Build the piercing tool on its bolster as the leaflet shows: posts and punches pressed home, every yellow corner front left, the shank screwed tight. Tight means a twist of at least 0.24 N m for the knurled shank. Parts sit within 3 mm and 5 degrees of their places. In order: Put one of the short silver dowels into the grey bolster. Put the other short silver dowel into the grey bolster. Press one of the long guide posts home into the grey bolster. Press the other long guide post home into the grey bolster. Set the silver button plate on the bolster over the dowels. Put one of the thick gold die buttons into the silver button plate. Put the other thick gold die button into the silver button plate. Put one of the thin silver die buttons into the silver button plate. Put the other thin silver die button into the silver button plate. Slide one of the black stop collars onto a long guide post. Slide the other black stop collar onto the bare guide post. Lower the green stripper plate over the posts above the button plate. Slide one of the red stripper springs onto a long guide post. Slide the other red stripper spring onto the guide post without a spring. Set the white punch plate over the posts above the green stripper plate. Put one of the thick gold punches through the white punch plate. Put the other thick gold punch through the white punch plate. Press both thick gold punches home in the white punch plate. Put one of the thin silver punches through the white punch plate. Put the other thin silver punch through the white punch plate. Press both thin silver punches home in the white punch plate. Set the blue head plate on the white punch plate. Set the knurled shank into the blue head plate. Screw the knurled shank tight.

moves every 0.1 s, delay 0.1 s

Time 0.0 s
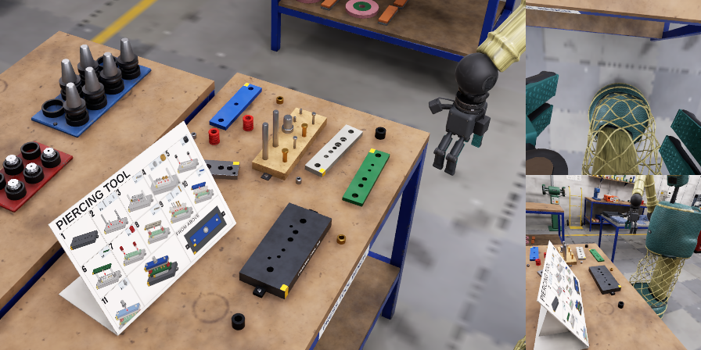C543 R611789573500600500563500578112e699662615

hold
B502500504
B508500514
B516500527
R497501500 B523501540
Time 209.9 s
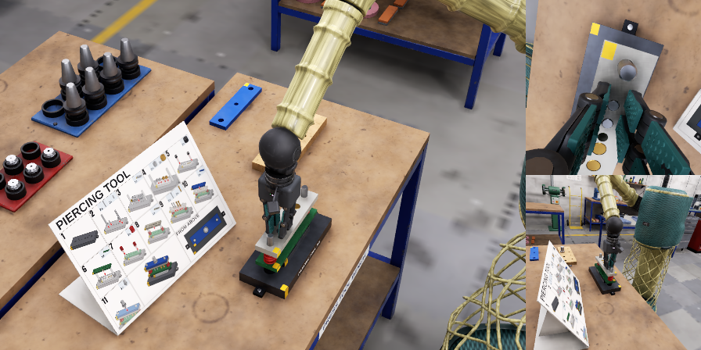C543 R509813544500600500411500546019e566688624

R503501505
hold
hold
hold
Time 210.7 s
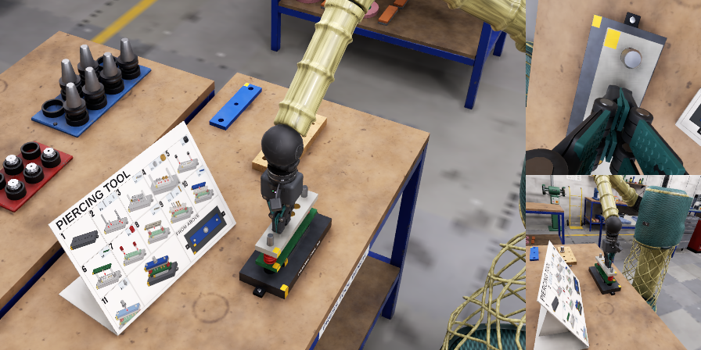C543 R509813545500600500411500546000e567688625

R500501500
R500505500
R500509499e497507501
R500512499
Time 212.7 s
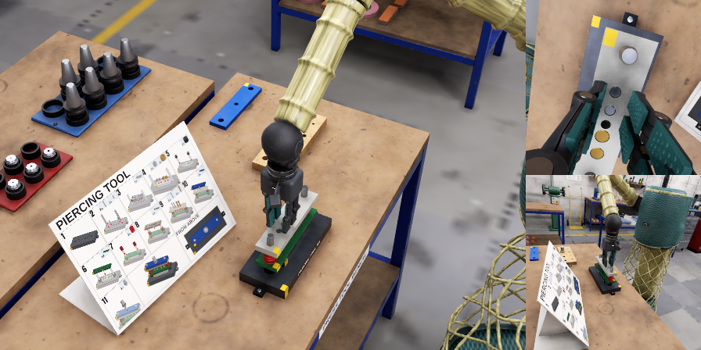C543 R509811547500600500413500550040e568686626

R492487542500524500539e513485523
R490490552500531500500e514484525
R489493557500535500500e514486525
R488496558500535500500e514487523
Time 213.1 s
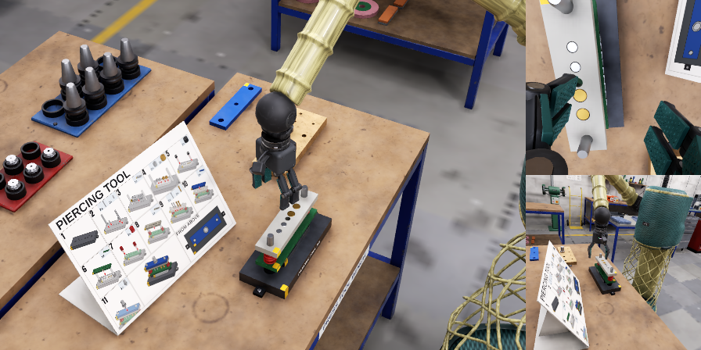C543 R505805566500600500439500579084e573680636

R488498559501535500500e513490521
R488499559501536500500e512492519
R488500559501536500500e511493518
R489501558501535500500
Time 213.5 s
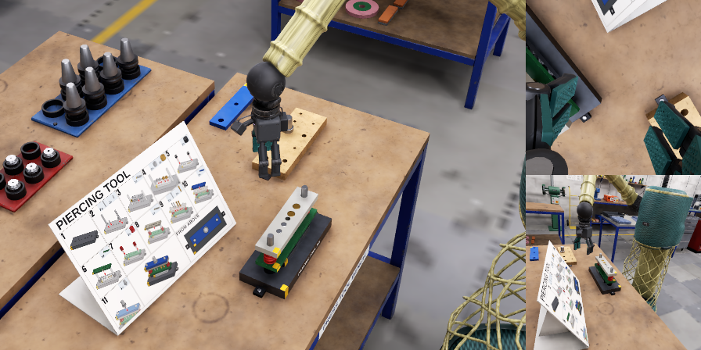C543 R500805592500600500489500599084e578676646

R489502558501535500500
R489503558501536500500e506499514
R488504558500536500500
R488505560500535500500
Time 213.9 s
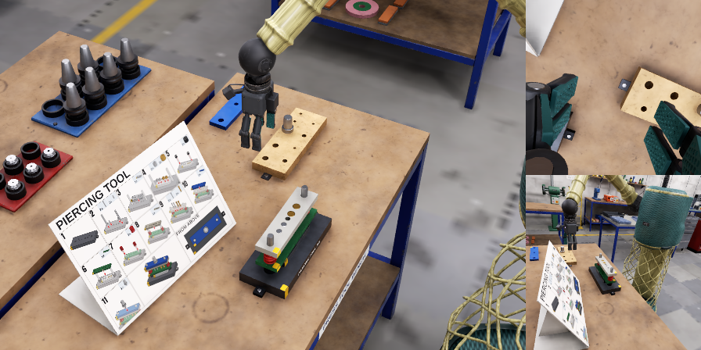C543 R494806620500600499549500587084e582675654

R489505559501535500500
R489506558501535500500e501506509
R489507557501535500500e499510511
R489508559501536500500e497511510
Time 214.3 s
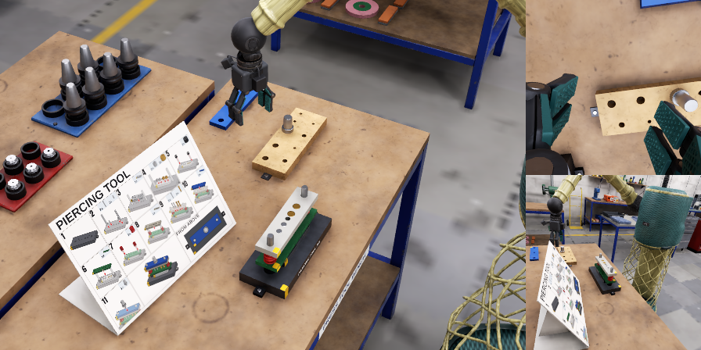C543 R489809646500600499586500550084e583678659

R488509559501536500500e496513509
R488510558501535501500e494516509
R489512557501535501500e493519509
R489513556501534500500e491523509
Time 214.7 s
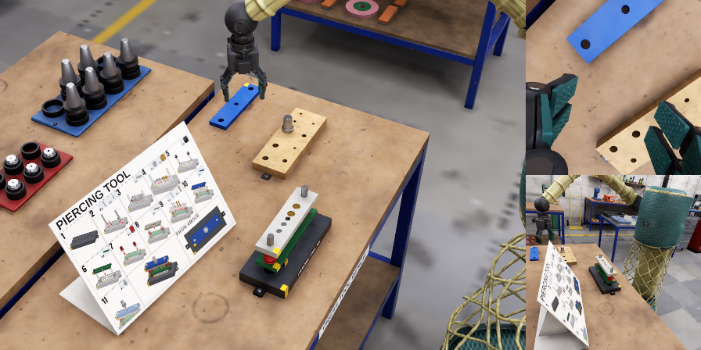C543 R485813669500600499600500505084e581683663

R490516551501531500500
R491517544501527501500
R494517532501520501500
R496517521501513500500
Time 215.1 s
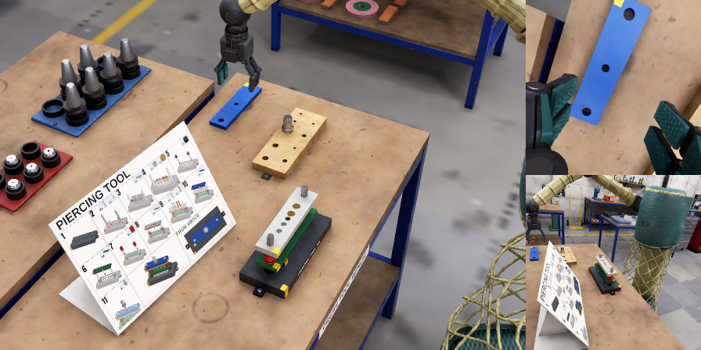C543 R480820690500600499592499461084e577694666

R499514510501506500500
R499510502
R500505499500500501500
hold
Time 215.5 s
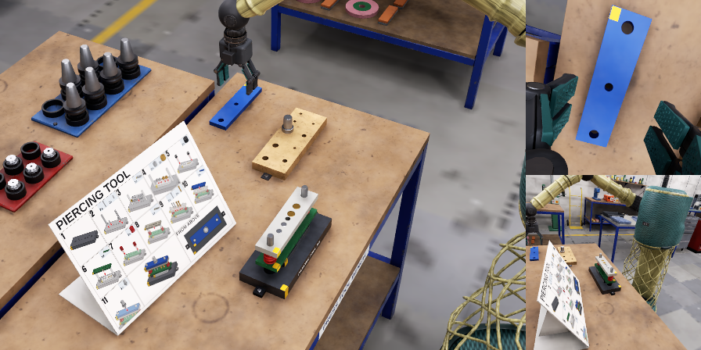C543 R479826694500600500588500453084e575700667

hold
hold
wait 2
R500504500
R500510501
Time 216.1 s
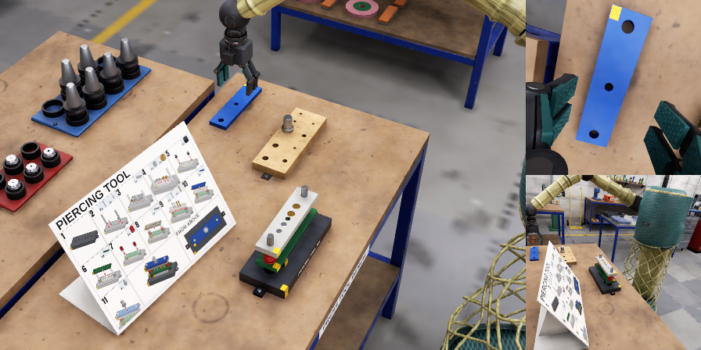C543 R480826694500600500588500453084e575700667

R499519502500501500500
R498525503
R498528503e494523504
R499526503e495521504
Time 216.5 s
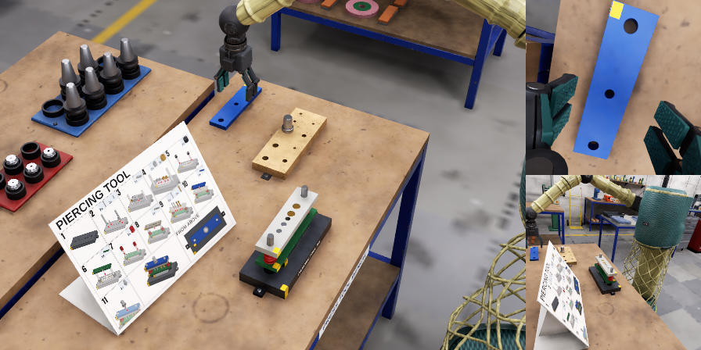C543 R479833695500600500588500452084e573706668

R500521502e496516502
R500516500e496512500
R500510499e498508501
R500506499
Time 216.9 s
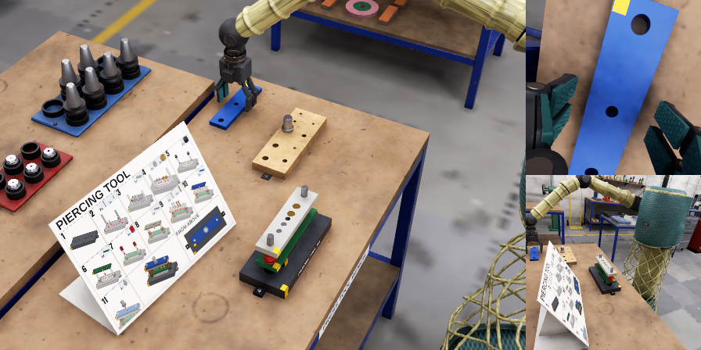C543 R479844696500600500588500452084e570714669

hold
hold
R500499499
hold
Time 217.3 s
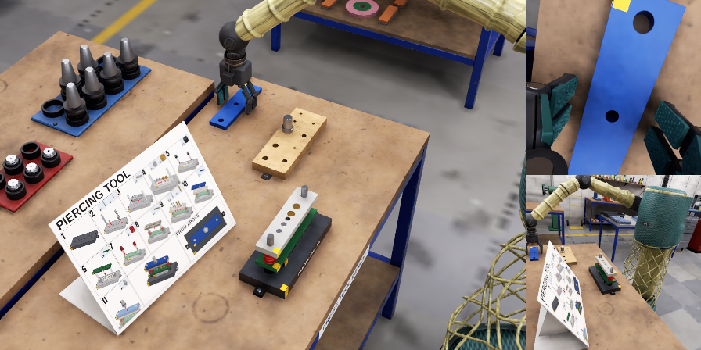C543 R479845696500600500588500452084e570715669

R500499499500500500460
R500499500500500500460
R500499500500500500460
R500500499500500500460
R501500499500500500490
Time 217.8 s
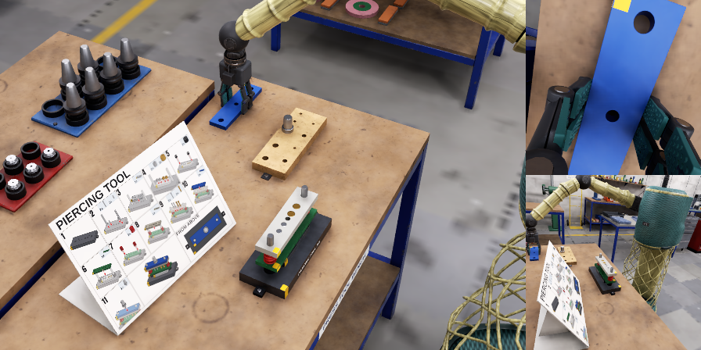C543 R478845696500600500588500452056e570715669

R501500499500500500490
R501499499500500500490
R500494499
R500487497500499500500
R502475491500495500500
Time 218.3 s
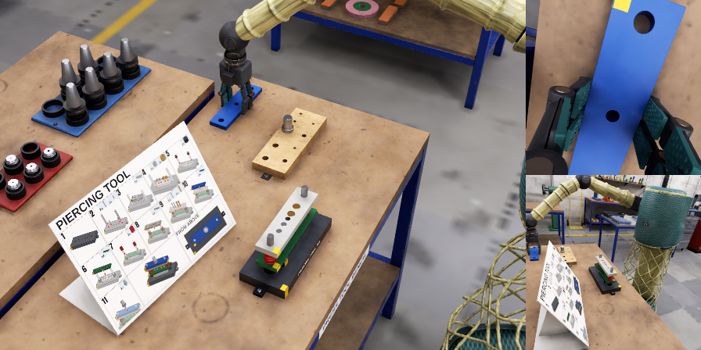C543 R479845696500600500588500452056e570714669

R504464482501490500500
R508456469501482500500
R510458458500475500500e512460495
R511464454499472500500
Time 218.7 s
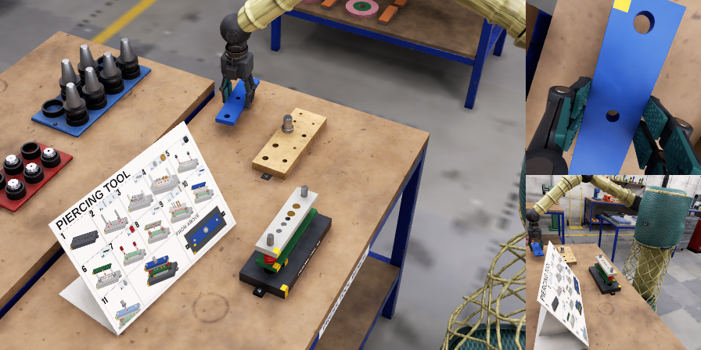C543 R481830684500600501597500477056e575698666

R512470453499472500500
R511473452499471500500
R511474451500471499500
R512475451500471499500e509479494
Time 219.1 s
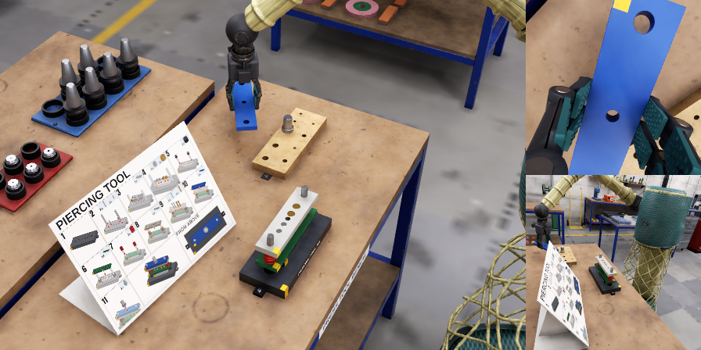C543 R486820664500600501598500522056e579686662

R512476452499471500500
R512478453499471500500
R512479452499471500500
R512480451500471499500e505488494
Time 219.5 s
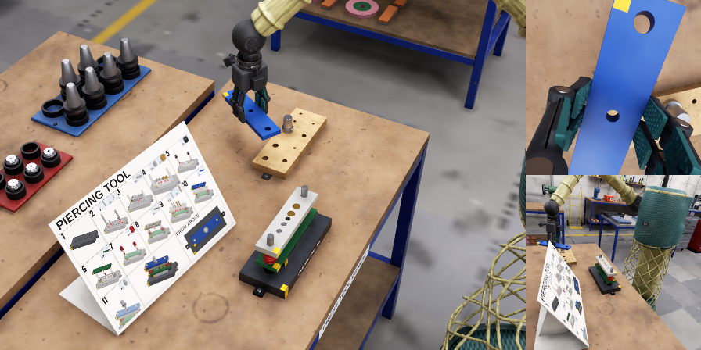C543 R491812644499600500579500562056e582678659

R512480451500471499500
R512482452499471500500
R512483452499471500500
R512484452499471500500
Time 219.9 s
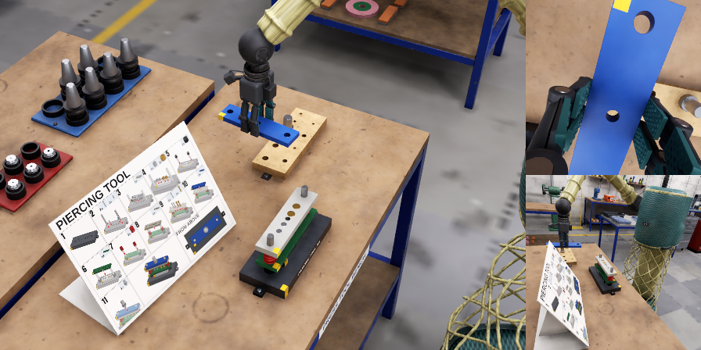C543 R496807625500600500549500587056e584674656

R511483452500471500500e499496494
R512485452500472499500
R512486452499472499500
R512487453499471500500
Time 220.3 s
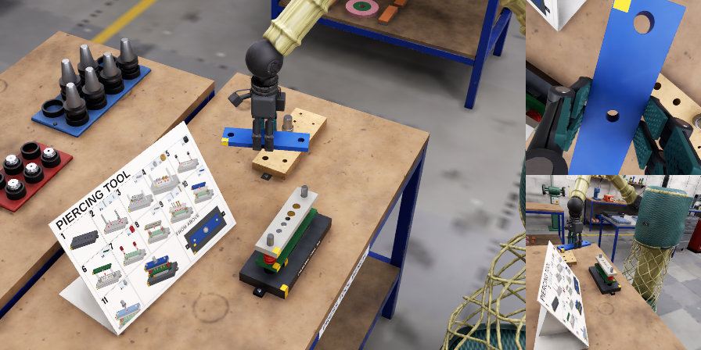C543 R500802605500600500506500600056e584672653

R512487453500471500500e495501490
R512489452500471500500e494503489
R511490452499471500500e493504487
R512492453499472500500e492505486
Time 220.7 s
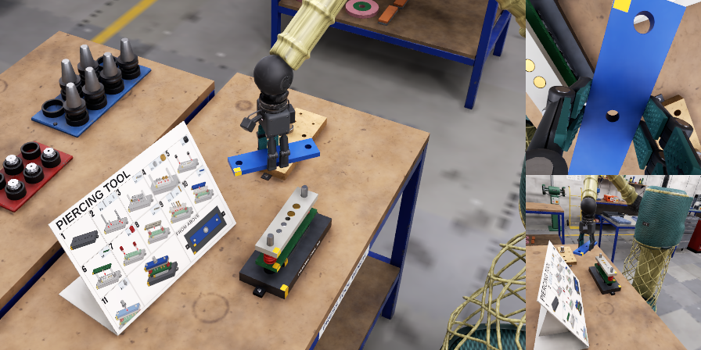C543 R505798584500600501461499592056e581672648

R512493453499472500500
R512496455500473500500
R511498459500475500500
R509502465499479500500e489511487
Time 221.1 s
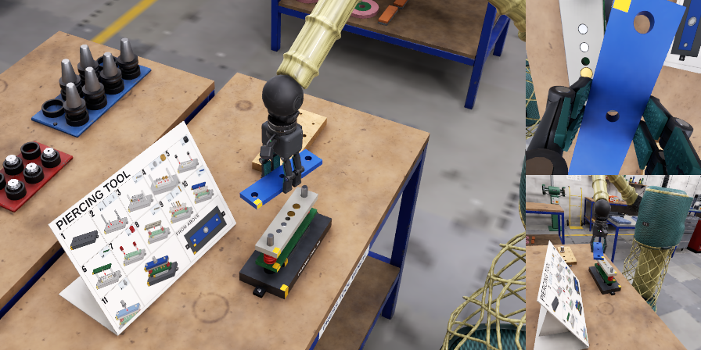C543 R511798562500600500423499564056e577675638

R508505471499482500500e488513489
R506510480500488500500
R504512487500493500500
R503510493500497500500
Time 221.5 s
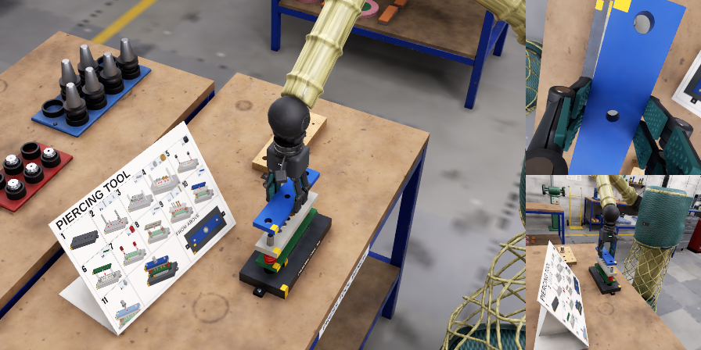C543 R513804553500600500412500548056e572680634

R501505498500499500500
R501500501
R501497501
hold
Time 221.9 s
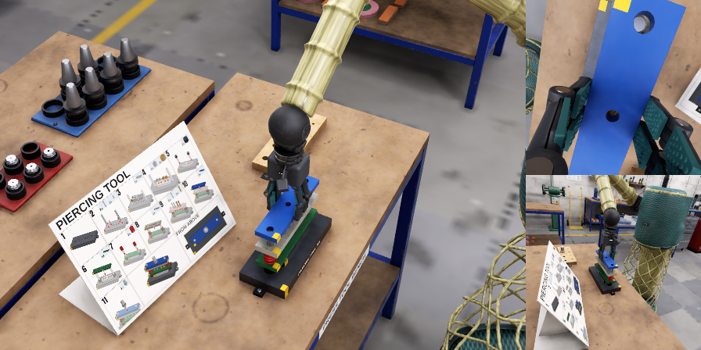C543 R513806552500600500412500547056e571682633

hold
hold
hold
R501495500
hold
R501495500
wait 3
R501496499500499500500
R501498498
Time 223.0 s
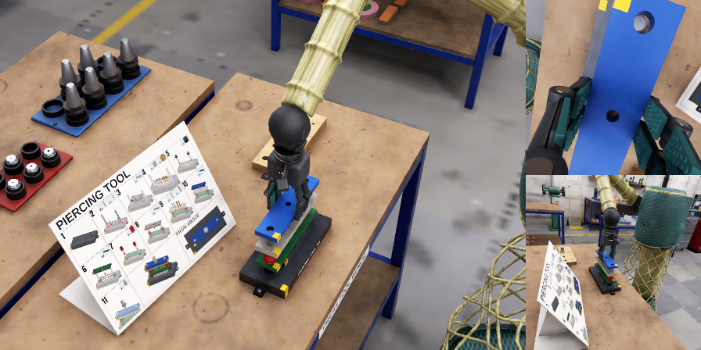C543 R513806552500600500412500547056e571681633

R500499499
R500499499
R501500500
R501501500
